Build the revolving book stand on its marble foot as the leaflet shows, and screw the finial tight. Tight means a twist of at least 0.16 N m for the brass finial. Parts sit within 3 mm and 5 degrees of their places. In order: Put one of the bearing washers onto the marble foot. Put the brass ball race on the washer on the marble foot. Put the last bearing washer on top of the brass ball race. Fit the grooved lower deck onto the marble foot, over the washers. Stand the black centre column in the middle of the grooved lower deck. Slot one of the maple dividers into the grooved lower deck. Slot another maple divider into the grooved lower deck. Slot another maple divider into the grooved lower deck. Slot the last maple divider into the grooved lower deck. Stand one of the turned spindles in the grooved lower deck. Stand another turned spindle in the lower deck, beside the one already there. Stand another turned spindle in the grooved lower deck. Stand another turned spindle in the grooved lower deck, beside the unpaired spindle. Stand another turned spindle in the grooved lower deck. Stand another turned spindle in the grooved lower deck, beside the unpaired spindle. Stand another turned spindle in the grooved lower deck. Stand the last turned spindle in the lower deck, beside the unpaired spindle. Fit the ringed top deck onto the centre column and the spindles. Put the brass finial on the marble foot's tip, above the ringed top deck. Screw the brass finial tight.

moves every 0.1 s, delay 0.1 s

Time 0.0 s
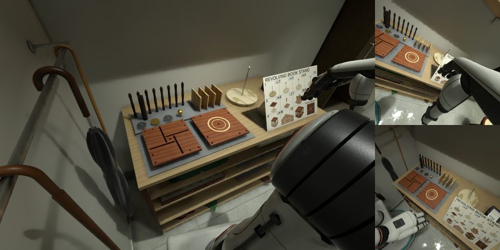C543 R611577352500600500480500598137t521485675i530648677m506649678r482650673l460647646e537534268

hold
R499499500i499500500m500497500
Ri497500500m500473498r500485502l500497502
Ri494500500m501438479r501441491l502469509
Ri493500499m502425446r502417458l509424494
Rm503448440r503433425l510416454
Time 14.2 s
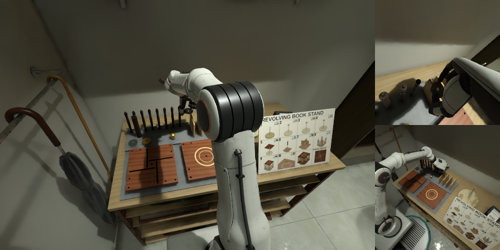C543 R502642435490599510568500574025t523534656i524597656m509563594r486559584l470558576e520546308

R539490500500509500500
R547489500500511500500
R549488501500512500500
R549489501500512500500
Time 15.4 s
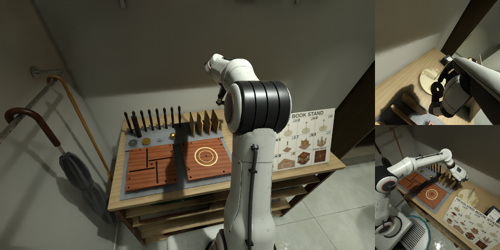C543 R560630437495599513594501533025t523534656i524597656m509563594r486559584l470558576e533547311

R549488500500513499500
R549489501500513499500
R546490501500511499500
R541490500500510499500
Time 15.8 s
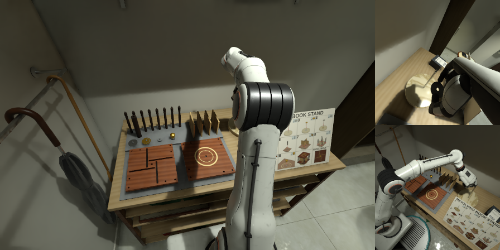C543 R581625437497599514599501515025t523534656i524597656m509563594r486559584l470558576e539551317

R531492500500508499500
R521495500500505499500
R510497499
R502498499
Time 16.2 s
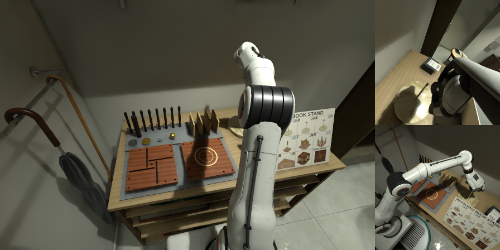C543 R595622438499599514600501503025t523534656i524597656m509563594r486559584l470558576e544555322

hold
hold
hold
hold
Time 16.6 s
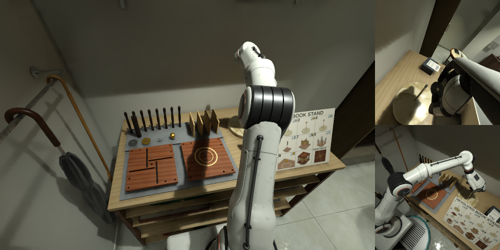C543 R596622438500599514600500503025t523534656i524597656m509563594r486559584l470558576e544555322

hold
R499498498
hold
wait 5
R500499511
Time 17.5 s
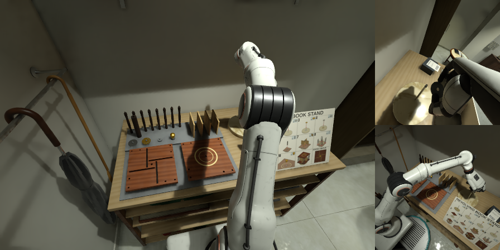C543 R596622438500599514600500503025t523534656i524597656m509563594r486559584l470558576e544555322

R501500523
R501504523
R501504516
R501504508
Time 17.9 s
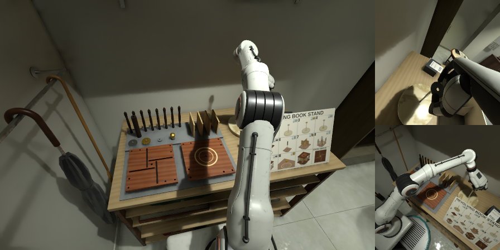C543 R596623446499599513600500502025t523534656i524597656m509563594r486559584l470558576e545562329

R501505502
R501507499
R501506498
R500506498
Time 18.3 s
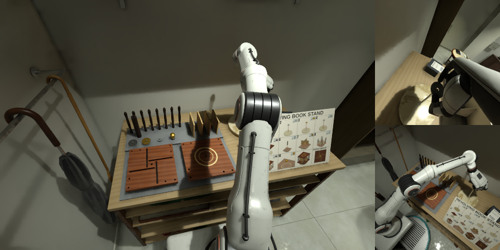C543 R597626448500599513600500503025t523534656i524597656m509563594r486559584l470558576e545565331

R499505499
hold
R499500499
hold
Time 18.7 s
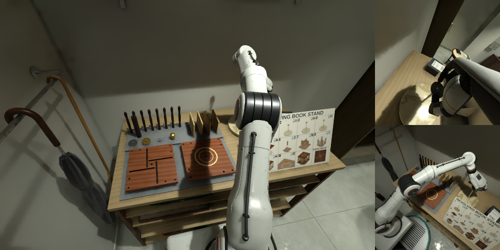C543 R597628448500599514600500503025t523534656i524597656m509563594r486559584l470558576e545565331

hold
R500512498505501500500
R500527497510501500500
R499540496514500500500
R499545496516500500500t501506499i500495499
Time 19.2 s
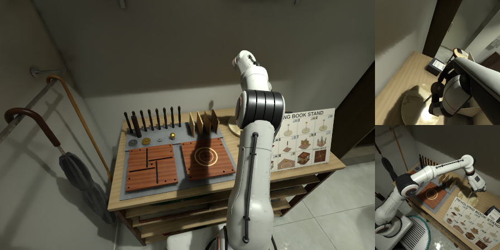C543 R597634448500598521600500502025t523533656i524597656m509563594r486559584l470558576e545561328

R498549496511500501500t501506498m500500499r499501499l500500499
R499551497505500501500t501507498i501494498m500500498r499501498l500501498
R499552498i501493497m500501497r500501497
R499552498
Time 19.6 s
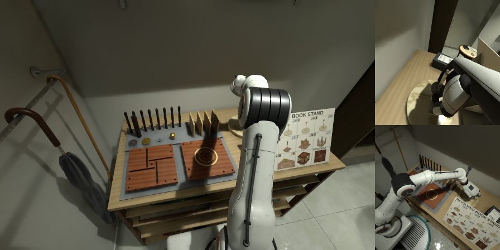C543 R597655448499594535600500502025t523534656i524597657m509563593r485560583l469558575e545559326

R499545498m500501497r500501498l500501498
R499538498
R499526498
R499517498
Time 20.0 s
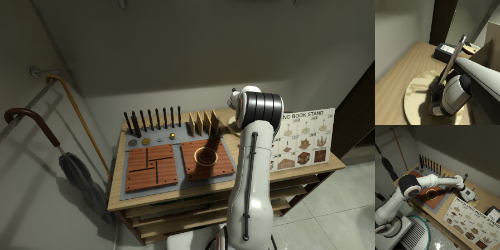C543 R597675448499593536600500502025t524534656i524597656m509564590r486561580l469559573e546565332

R499508498
hold
hold
Rt500504499i501494498
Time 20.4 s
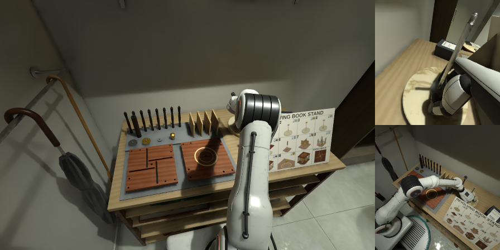C543 R597679448499593536600500502025t524534656i524598656m509564589r486561580l469559572e547567333

R499498499t500501499i501498499
R499497499t500499500i500501500
Rt500498500
R500497499t499497500i499502500
Rt499497501i499503501m500499502r500499501l500499501
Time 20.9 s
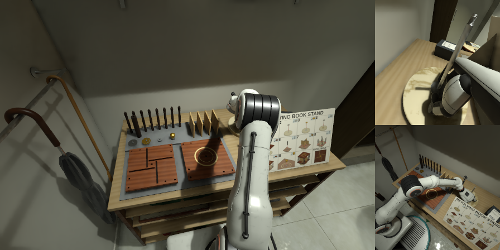C543 R597679448499593536600500502027t524534655i524599656m509564589r486561580l469559572e547567333

Rt497496504i498505505m500499507r500499502l501497504
Rt498498504i499504505m500499508r500497509l502496506
Rt498499503m500500509r500500507l501498507
Rm500500508r500499504
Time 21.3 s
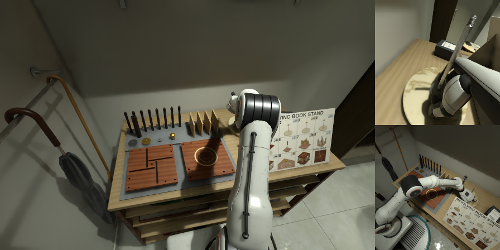C543 R597679448499593536600500502033t522529659i522604661m509563596r486559584l469556576e547567333

Rm500499507r500500503l500500502
Rt501499500r500500503l501500502
Rr500500503l501500502
Rr500500503l501500503
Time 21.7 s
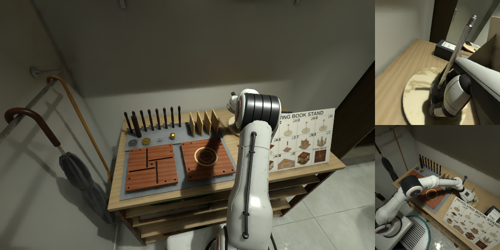C543 R597679448499593536600500502033t521529660i522604662m509562605r486558590l469555581e547567333

Rr500499502
R500498498r500499502
R500491494
R500484489
R500483481
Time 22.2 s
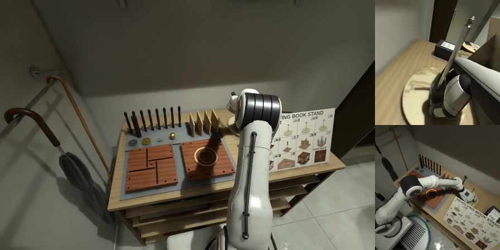C543 R597678447499593536600500502033t522528660i522604662m509562605r486557594l470555584e547566332

R499487475500499500500
R495488475499498500500
R489489478497496500500
R477487477496495500500
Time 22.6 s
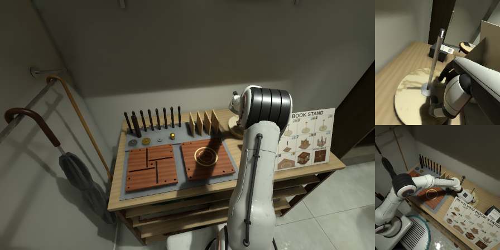C543 R596671438499593536600500503033t522528660i522604662m509562605r486557594l470555584e546558324

R465486474496494500500
R457485477496494500500
R452487482496494500500
R451488486496495500500
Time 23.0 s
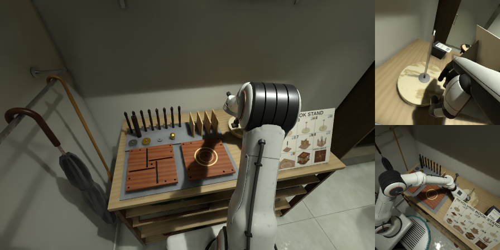C543 R583666428497595531599499511033t522528660i522604662m509562605r486557594l470555584e540549315

R451488487496496500500
R454487487497497501500
R459488487498498501500
R468490489
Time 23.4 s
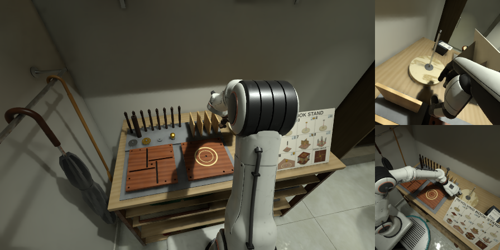C543 R562661422496596527598499517034t522528660i522604662m509562605r486557594l470555584e533545307

R478492492499499501500
R489496495
hold
hold
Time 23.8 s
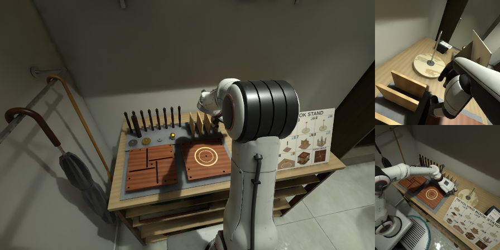C543 R552658418496596526598499518034t522528660i522604662m509562605r486557594l470555584e530543303

hold
hold
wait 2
R501499499
hold
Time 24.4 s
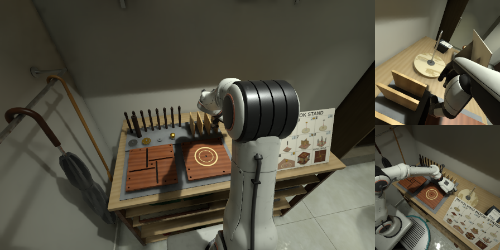C543 R552658418495596526598500519034t522528660i522604662m509562605r486557594l470555584e530543303

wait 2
Rt500499501i500502502m500500501
Rt501493508i501512511m499501517
Rt503477516i503528516m498513545
Rt499467514i508535511m499554564
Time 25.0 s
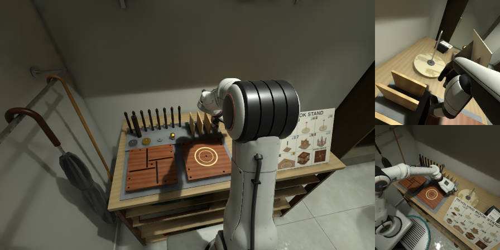C543 R552658418495596526598500519038t522526663i522609667m509561611r486557594l470555584e530543303

Rt495468506i509523504m501582550
Rt499480499i507509500m502558523
Rt500491498i504506499m502532502
Rm501513499
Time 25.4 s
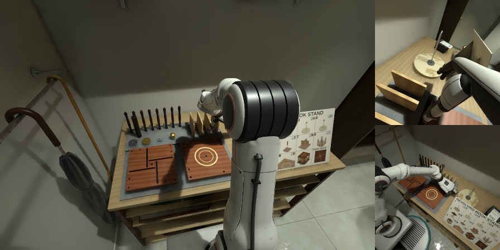C543 R552658418495597526598500519132t520487676i532644678m508636679r486557594l470555584e530543303

hold
Rm500504500
hold
R493500497t500510501i500494501m500494500
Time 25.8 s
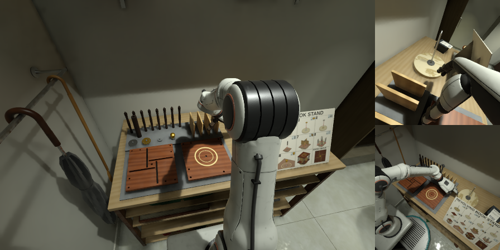C543 R552658418495596526598500519137t521484675i534649677m509649678r486557594l470555584e530543303

R480500494500499500500t500516501i500489501m500488500
R466500490t500515501i500489500m500488500
R456500489t500512500i500493499m500488500
R451501488499499500500t500513500i500492499m500488500
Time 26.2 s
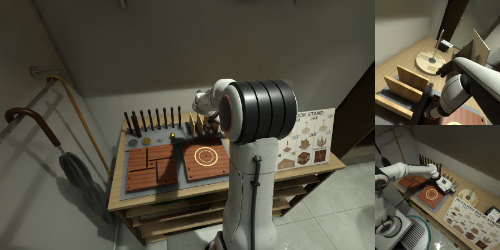C543 R544658416495596526598500519117t521500677i533637679m509638678r486557594l470555584e528542302

R450502488t500513500i500489500m500488500
R449503488t500513500i500489500m500488500
R449503488499499501500t500510500i500488500m500488500
R450503488t500509500i500488500m500488500
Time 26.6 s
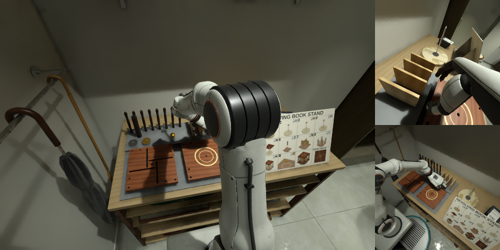C543 R522659411496597526598499520087t521515677i533624678m509622678r486557594l470555584e521542301

R451503489499498501500t500509500i500488500m500488500
R450503491498498501500t500501500i500489500m500495500
R449504492498498501500t500501500i500495500m500495500
R447503494498497500500t500498500i501500500m500499500
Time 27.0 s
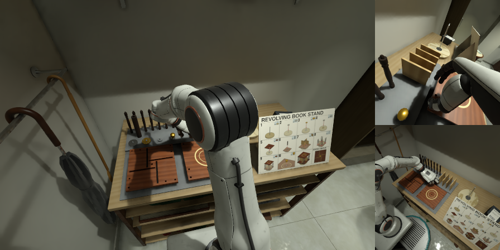C543 R500660406496597524598499521062t521525677i533609678m509608678r486557594l470555584e513545302

R446503497497495500500t500504500i500499500m500497500r500500499l500500499
R446503502496494501500t500501500i500498500m500499500r499500500l500500501
R446504505496493500500t500502500m500499500l500500501
R447504507495491500500t500506499i500497499m500497499r500500498l500500499
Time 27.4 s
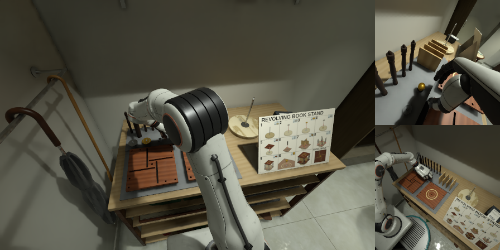C543 R477662405495598520596499527059t521526677i534606678m509606678r486557593l470555584e503550306

R446504508495490500500t500501500i500499500m500501500r501500500l501500500
R449504509495490499500m500501500r500500501
R452505507495490499500i500501500
R458505505496491499500
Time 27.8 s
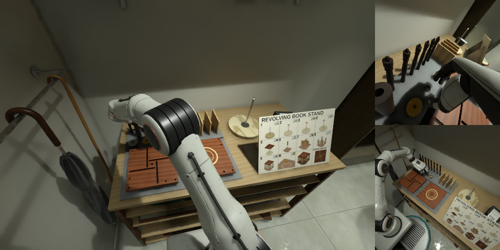C543 R453664408496599512592499539056t521528677i534605678m509606678r486557593l470555584e491561312

R470504503497493500500
R482502502
R494499501500498501500
hold
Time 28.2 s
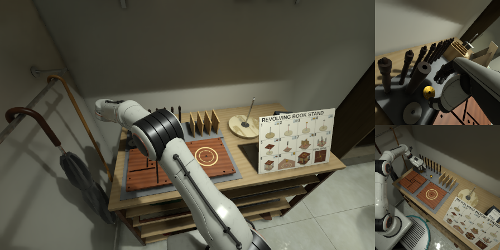C543 R439666409498600506588499548057t521527677i534605678m509606678r486557594l470555585e484570315

hold
hold
R501499500
hold
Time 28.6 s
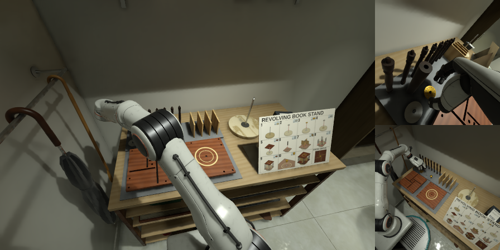C543 R439666409497600506587500549057t521527677i534605678m509606678r486557594l470555585e484569315

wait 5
R502498500
hold
hold
R501499499
hold
R501501499
R501509499
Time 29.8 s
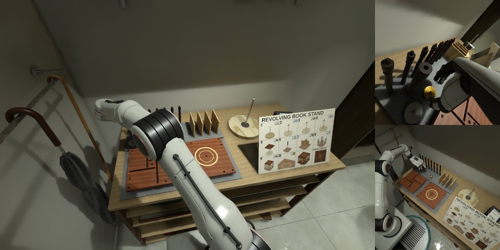C543 R439666409497600506587500549057t521527677i534605678m509606678r486557594l470555585e484569315

R501518498
R501521498
R501519498
R501515499
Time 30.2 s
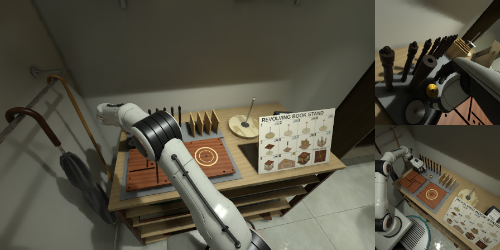C543 R439673409497600506587500549057t521527677i534605678m509606678r486557594l470555585e482572316

R501510499
hold
R501501499
Rt500503500i500498501m500498501
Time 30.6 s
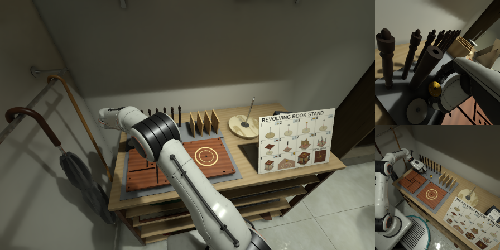C543 R439678409497600506587500549057t521527677i534605678m509605677r486557594l470555585e482573317

Rt500506500i500496501m500496501
Ri500495500
Rt500505500i500493499m500495500
Rt500504500i500493500m500495500
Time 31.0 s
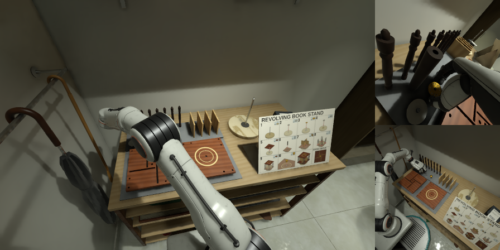C543 R439677409497600507587499549049t521532677i534601678m509603678r486557594l470555585e481573317

Rt500499500i500499500m500495500
Ri500501500m500495500
Rm500495500
Rt500501500i500498500m500501500
Rt501508499i499495499m500498499r500500498l500500499
Rt501515497i499492498m500494498r500500496l500500496
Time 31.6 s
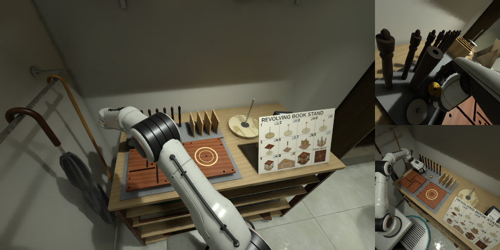C543 R439677409497600507587499549046t521532677i534599678m509598678r486557594l470555585e481573317

Rt502519496i499490498m499491498r500500496l501500496
Ri499490498r500500496l501501496
Rt502518496i499489498m500492498r500500496l501501496
Rr500501496
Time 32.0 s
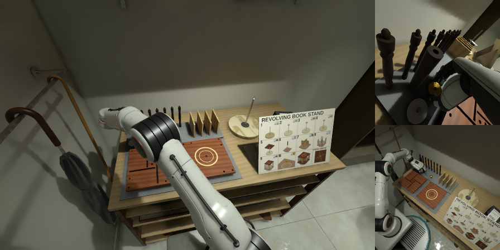C543 R439678409497600506587500549041t521535676i534598678m508597677r486557589l470556580e481573317

Rr500501496l501501497
Rr500501496l500501497
R501500499
R501498499r500501496l500501497
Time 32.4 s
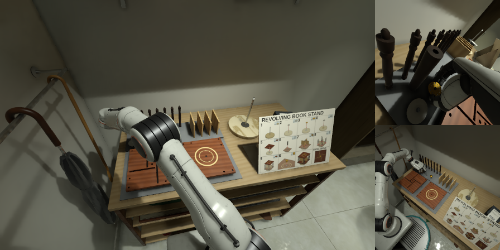C543 R439678409497600506587500549041t521535676i535598678m509597677r486558584l470557576e481573317

R501495499
R501491499
R501487499i498489497r499502499l500501499
R500485499
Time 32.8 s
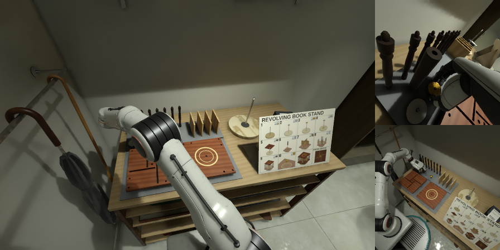C543 R439676409497600506587500549041t521535676i535598678m509597677r486559581l469558573e482573317

R501483500500501500500
R507483501
R516484502500502500500
R529483503
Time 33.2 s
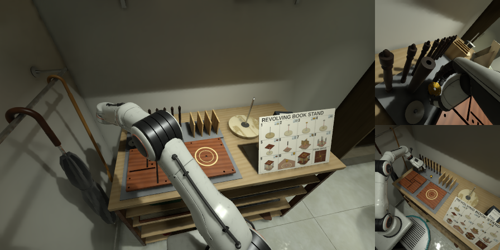C543 R440670409497600506588500548041t521535676i534598678m509597677r486560580l469559573e483570316

R540480505500502500500
R547479506500503500500
R551480507500503500500
R552481507500503500500
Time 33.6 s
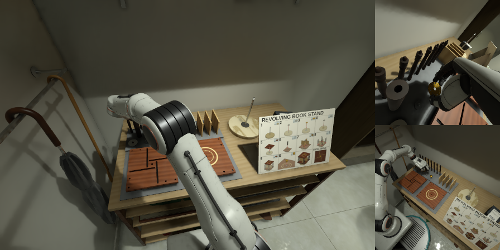C543 R455662412497600507589500545041t521535676i534598678m509597677r486560580l469559573e492561314

R552482507500503499500
R551482508500503499500
R551483508500503499500
R552483508500503499500
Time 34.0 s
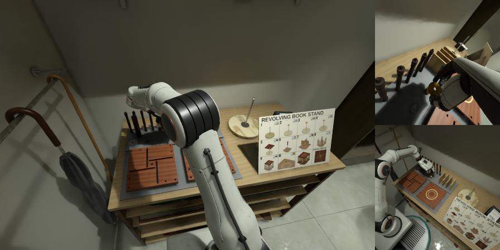C543 R477655415496600507591500542041t521535676i534598678m509597677r486560580l469559573e504553312

R553483507500504499500
R552483507500504499500
R551484508500504499500
R551484508500504499500
